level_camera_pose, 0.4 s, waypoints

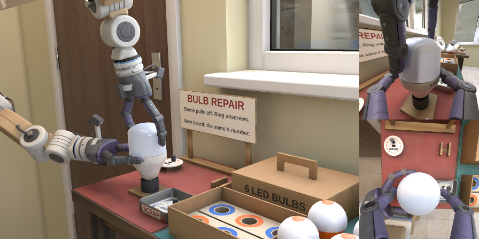R -83 225 895, 17 98 13, 65 -1 -76, 91, tips 0 -55 146, 0 52 146. L -87 268 898, 92 0 -39, -39 0 -92, 75, tips 0 47 146, 0 -45 147. Base. Camera 361, -1 21 98, 100 4 0
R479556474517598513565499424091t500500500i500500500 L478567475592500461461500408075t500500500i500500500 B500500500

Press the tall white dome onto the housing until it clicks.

R479546474516598513565500424092t500501500i500501500 L478567475592500461461500408061t500449482i500569460
